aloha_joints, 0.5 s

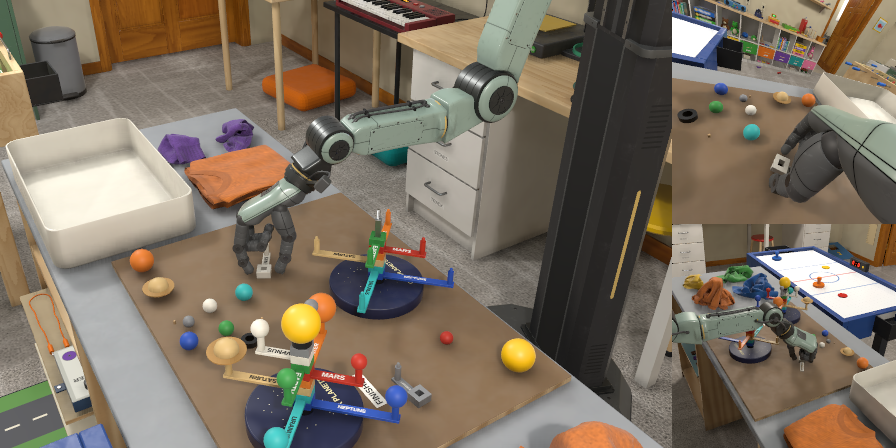R joints -18 13 78 -6 -53 34, 660 207 793, 4 26 -97, 99 -15 0, 22, tips 19 28 148, 20 85 150, 8 52 89, -13 49 80. Torso joints 710. Base. Camera 691 1274 1543, -13 -84 -53, -99 16 0
[-0.321, 0.229, 1.370, -0.113, -0.917, 0.599, 0.19, 0.019, 0.028, 0.148, 0.020, 0.085, 0.150, 0.008, 0.052, 0.089, -0.013, 0.049, 0.080, 0.710, 0.000, 0.000, 0.000]

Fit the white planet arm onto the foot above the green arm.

[-0.320, 0.229, 1.370, -0.113, -0.917, 0.598, 0.10, 0.020, 0.036, 0.148, 0.020, 0.077, 0.149, 0.008, 0.052, 0.089, -0.013, 0.049, 0.080, 0.710, 0.000, 0.000, 0.000]
